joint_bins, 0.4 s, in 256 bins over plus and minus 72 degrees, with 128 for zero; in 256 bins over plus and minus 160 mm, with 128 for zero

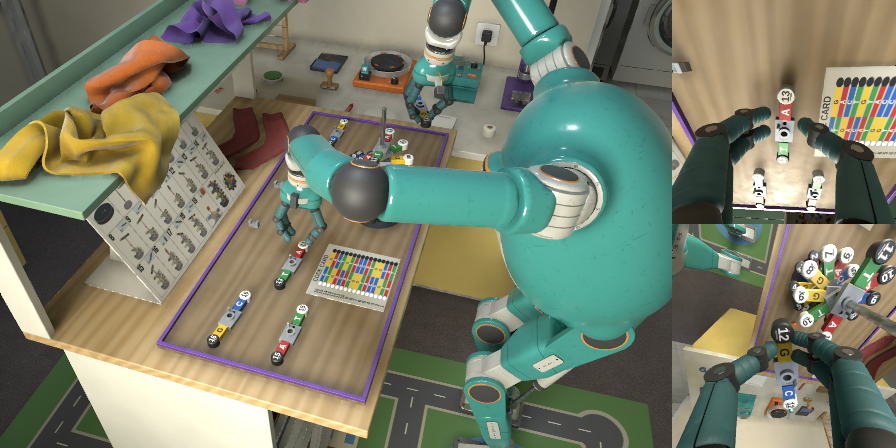R joints 152 59 -92 125 123 -85 69, 337 -85 266, 11 -14 -98, 92 38 5, 12, tips 0 -15 145, 12 15 147, -12 15 146. L joints 116 57 -98 94 -83 74 -125, 547 174 65, 6 8 -99, -100 8 -5, 29, tips 0 24 146, 12 -22 147, -12 -23 147. Torso joints 417. Base. Camera 185 1049 930, 23 -72 -66, -95 -30 0

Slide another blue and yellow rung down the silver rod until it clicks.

132 101 137 93 130 112 116 0 128 128 128 128 128 128 128 128 128 128 128 128 128 128 128 128 59 128 128 128 128 128 128 128 128 128 128 128 128 128
